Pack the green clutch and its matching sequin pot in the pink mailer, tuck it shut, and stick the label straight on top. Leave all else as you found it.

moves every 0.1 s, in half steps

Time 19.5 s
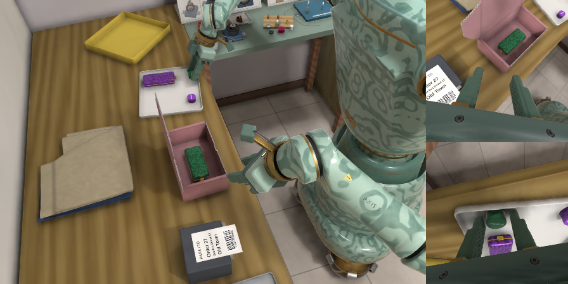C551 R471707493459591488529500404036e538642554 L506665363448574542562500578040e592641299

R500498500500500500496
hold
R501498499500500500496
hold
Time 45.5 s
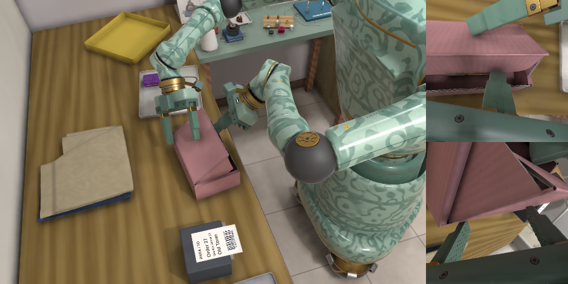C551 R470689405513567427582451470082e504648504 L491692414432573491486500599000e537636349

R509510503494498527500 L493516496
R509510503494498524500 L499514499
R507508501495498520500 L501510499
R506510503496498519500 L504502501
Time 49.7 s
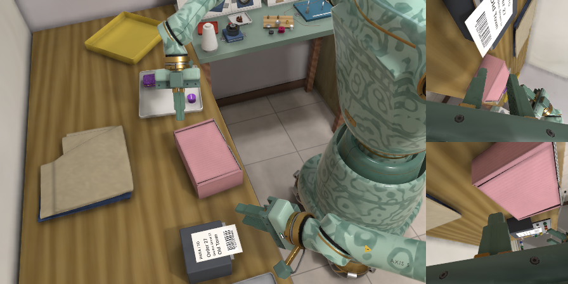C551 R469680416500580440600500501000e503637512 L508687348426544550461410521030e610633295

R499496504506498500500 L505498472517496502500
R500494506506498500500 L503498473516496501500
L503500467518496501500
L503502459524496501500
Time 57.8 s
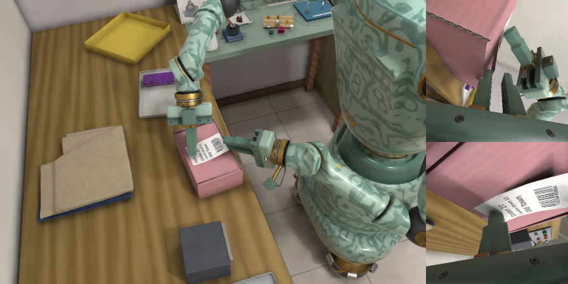C551 R477693396501581442600500502000e501643496 L501689403409515539480402491028e610697344

R503502503 L546456428499500499532e537458417
R503486506 L541456412e537444406
R520480511 L533442410e533434404
R544488520 L530438410e533422407
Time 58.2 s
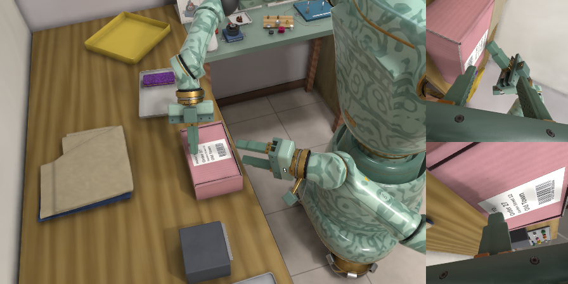C551 R479691397502582442600500502000e501641497 L509679386409516539479403491060e617686325

R546508518 L526446423e532424423
R526522511 L518462443e527438445
R507522504 L510476466e518462470
L504490484e508484488
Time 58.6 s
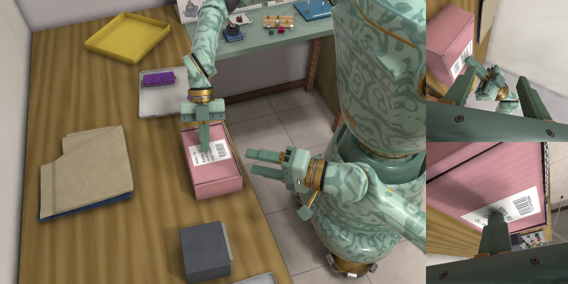C551 R485693400501582442600500502000e502642501 L513671373409516539479403491060e623673313

R503500503 Le503498497
R510484504
R524478509
R542488517
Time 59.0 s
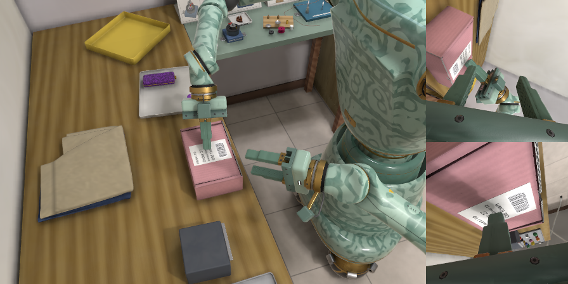C551 R487691400501582442600500502000e502641503 L513671373409516539479403491060e623673312

R543510519 L503498500
R524524509
R506522503
R500512500500498500500
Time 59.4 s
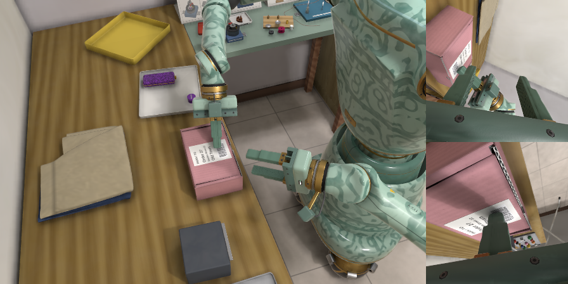C551 R492693403501582442600500502000e503643506 L514670373409516539479403491060e623673312

R501500501
R501484501
R499462507501500499540
R496442519500500500540
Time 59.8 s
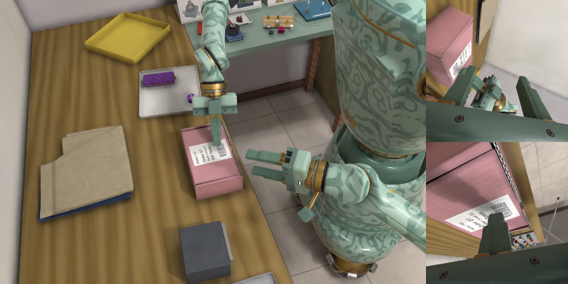C551 R492690403502582443600500503006e502641506 L513671373409516539479403491060e623673312

R494442541500500500540
R492448564500500500513
R489454575
R489456575
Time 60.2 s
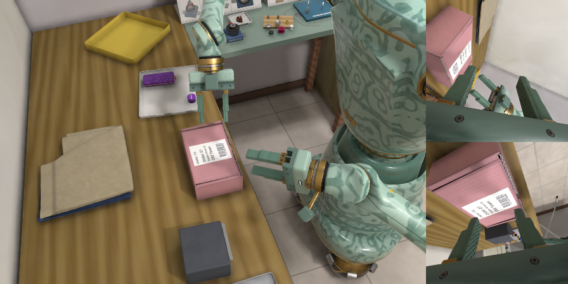C551 R491679415501582442600500502050e505634517 L513670373409516539479403491060e623673312

R489464564
R491474547
R495486528
R499494513
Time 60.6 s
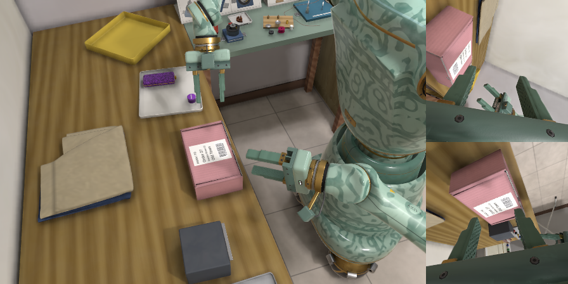C551 R489673425502582442600500503050e509631526 L513670373409516539479403491060e623673312

hold
hold
hold
hold
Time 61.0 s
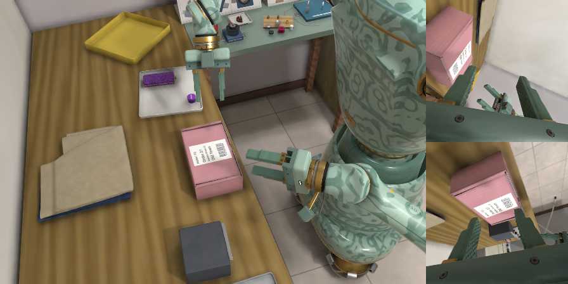C551 R489673426502582442600500503050e509631527 L513670373409516539479403491060e623673312

hold
hold
hold
hold
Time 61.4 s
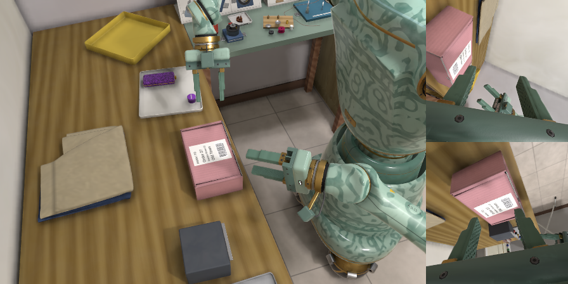C551 R489673426502582442600500503050e509631526 L513670373409516539479403491060e623673312

done
